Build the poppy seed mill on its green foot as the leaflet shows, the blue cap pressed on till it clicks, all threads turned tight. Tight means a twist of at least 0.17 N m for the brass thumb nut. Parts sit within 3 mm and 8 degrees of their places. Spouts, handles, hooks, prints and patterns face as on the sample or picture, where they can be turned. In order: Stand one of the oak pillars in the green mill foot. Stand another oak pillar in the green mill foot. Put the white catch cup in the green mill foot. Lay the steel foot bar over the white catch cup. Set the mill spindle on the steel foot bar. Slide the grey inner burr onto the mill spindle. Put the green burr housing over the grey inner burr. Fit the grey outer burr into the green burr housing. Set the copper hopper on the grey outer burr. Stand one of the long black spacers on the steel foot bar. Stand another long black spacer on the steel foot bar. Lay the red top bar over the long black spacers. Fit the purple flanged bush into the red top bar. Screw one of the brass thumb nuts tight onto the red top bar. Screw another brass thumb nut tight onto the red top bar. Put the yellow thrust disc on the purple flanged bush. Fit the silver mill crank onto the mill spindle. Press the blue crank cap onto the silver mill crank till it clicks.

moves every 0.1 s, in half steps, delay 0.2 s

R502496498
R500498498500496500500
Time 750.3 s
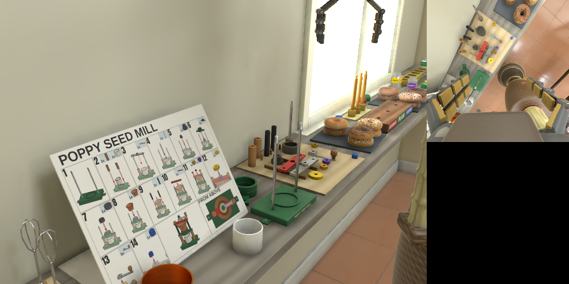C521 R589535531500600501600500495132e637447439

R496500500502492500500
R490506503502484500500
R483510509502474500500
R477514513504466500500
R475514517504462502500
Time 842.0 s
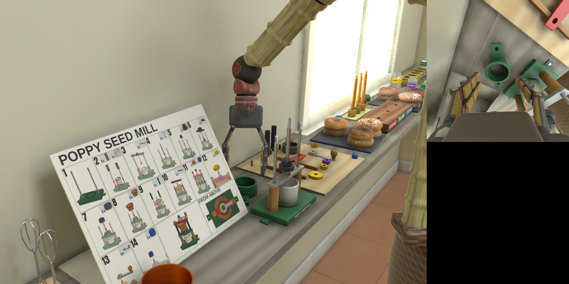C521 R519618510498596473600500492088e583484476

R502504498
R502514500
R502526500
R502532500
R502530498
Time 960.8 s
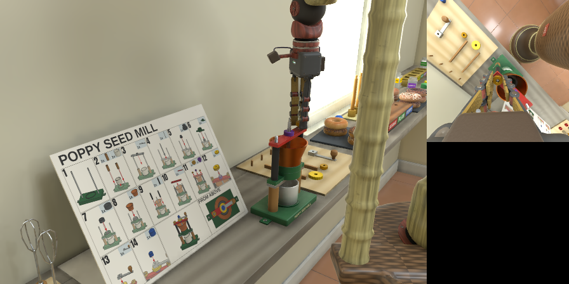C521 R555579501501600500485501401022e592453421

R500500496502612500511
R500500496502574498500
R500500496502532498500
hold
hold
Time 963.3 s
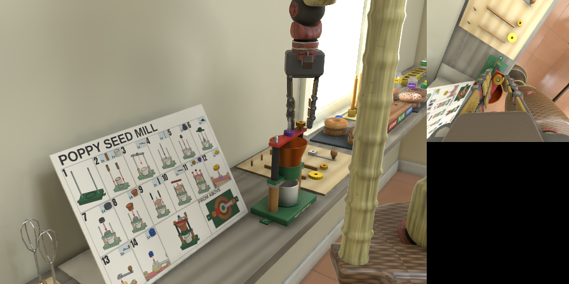C521 R554580501501600501599499513033e592453421

R502496498498380500500
R502496498500382500500
R502496498500382500500
R502496496498380500500
R502496496498380500500
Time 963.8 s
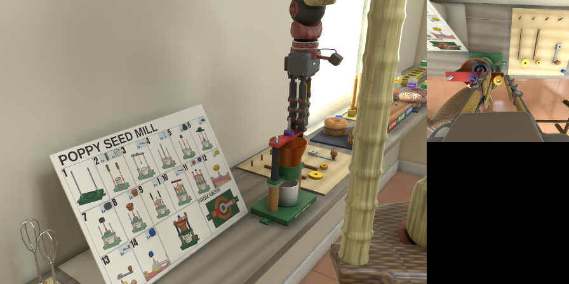C521 R554579501501600501538499592033e592453421

R502496498498380500500
R502496498500382500500
R502496498500382500500
R502496498500380500500
R502496498498380500500
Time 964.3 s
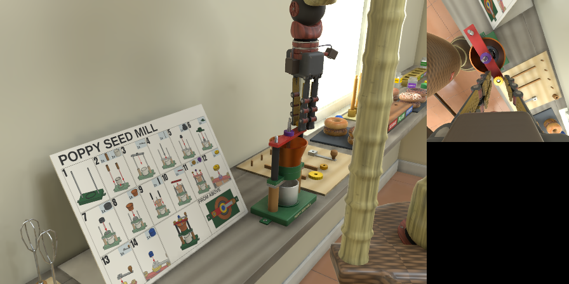C521 R554579501501600501440500580033e592453421

R502498498498380500500
R502498498498382500500
R502496498500388500480
R502496496500426500500
R502496496
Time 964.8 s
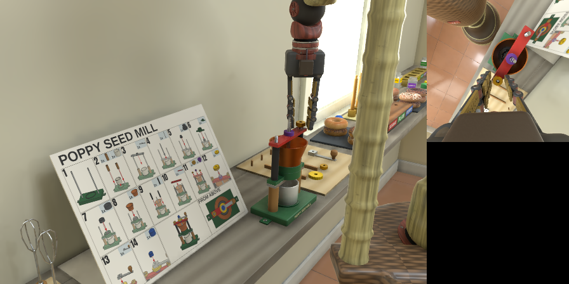C521 R554579501501600501401501489033e592453422

hold
hold
hold
hold
hold
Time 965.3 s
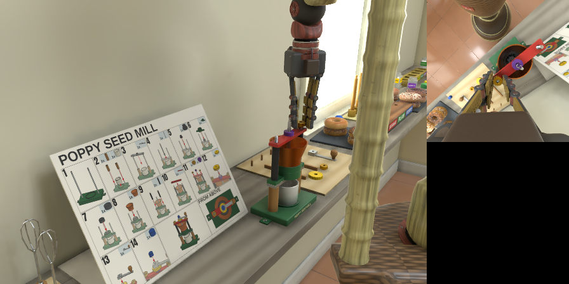C521 R555579501501600501403502476023e592453421

R500496498500546500500
R500496498502592502500
R500496498502616502500
R502496498502618500500
R502496498502620500500
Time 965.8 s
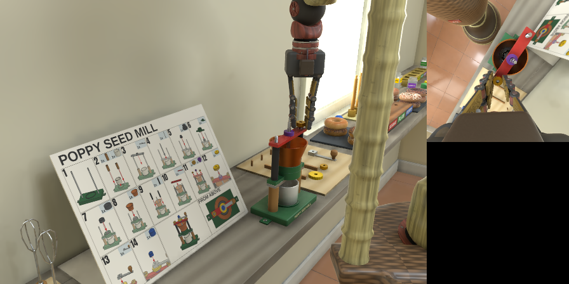C521 R554579501501600500407501536022e592453422

R502496498502620500500
R504496498504620500500
R504496496504618500500
R504496496504618500500
R504496494504620500500
